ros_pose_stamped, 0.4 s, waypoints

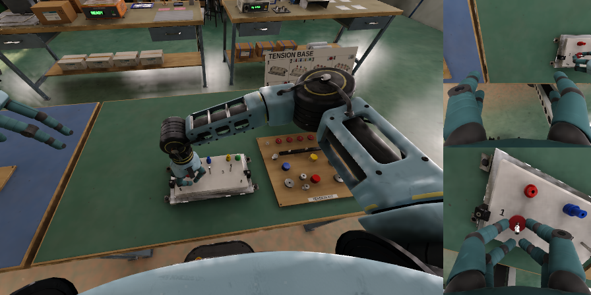R 371 66 64, 0 0 -100, 40 -92 0, 21, tips 19 -18 131, 19 19 131, -19 10 128, -19 -10 128. L 378 362 310, 0 0 -100, 0 -100 0, 112, tips 19 66 131, 19 -66 131, -19 -66 131, -19 66 131. Base. Camera 125 -7 570, 57 -8 -82, -13 -99 0
right_pose: {position: {x: 0.3712, y: 0.0664, z: 0.0642}, orientation: {x: 0.979, y: 0.202, z: -0.002, w: 0.000}}
right_gripper: {position: 0.0214}
right_thumb: {thumb_x: 0.0186, thumb_y: -0.0183, thumb_z: 0.1308}
right_index: {index_x: 0.0186, index_y: 0.0193, index_z: 0.1310}
right_middle: {middle_x: -0.0186, middle_y: 0.0100, middle_z: 0.1283}
right_ring: {ring_x: -0.0186, ring_y: -0.0097, ring_z: 0.1284}
left_pose: {position: {x: 0.3783, y: 0.3622, z: 0.3104}, orientation: {x: 1.000, y: 0.000, z: -0.001, w: 0.000}}
left_gripper: {position: 0.1117}
left_thumb: {thumb_x: 0.0186, thumb_y: 0.0661, thumb_z: 0.1310}
left_index: {index_x: 0.0186, index_y: -0.0661, index_z: 0.1310}
left_middle: {middle_x: -0.0186, middle_y: -0.0661, middle_z: 0.1310}
left_ring: {ring_x: -0.0186, ring_y: 0.0661, ring_z: 0.1310}
base: {forward: 0.0000, left: 0.0000, turn_left: 0.000}

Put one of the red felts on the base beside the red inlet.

right_pose: {position: {x: 0.3712, y: 0.0664, z: 0.0522}, orientation: {x: 0.981, y: 0.196, z: -0.001, w: 0.000}}
right_gripper: {position: 0.0067}
right_thumb: {thumb_x: 0.0186, thumb_y: -0.0160, thumb_z: 0.1304}
right_index: {index_x: 0.0186, index_y: 0.0148, index_z: 0.1296}
right_middle: {middle_x: -0.0186, middle_y: 0.0146, middle_z: 0.1295}
right_ring: {ring_x: -0.0186, ring_y: -0.0140, ring_z: 0.1295}
left_pose: {position: {x: 0.3784, y: 0.3615, z: 0.3105}, orientation: {x: 1.000, y: 0.000, z: -0.001, w: 0.000}}
base: {forward: -0.0002, left: -0.0003, turn_left: 0.000}
